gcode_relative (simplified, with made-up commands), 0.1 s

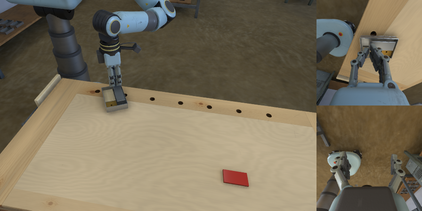R 486 -406 69, 0 0 -100, 0 -100 0, 104. L 308 366 60, 0 0 -100, 88 47 0, 3. Camera 897 602 556, -71 -8 -70, -15 99 5

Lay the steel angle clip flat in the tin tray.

T2 G91 G1 X0.8 Y-0.7 Z-1.4 A-0.3 B-0.3 C0.0 S0.0
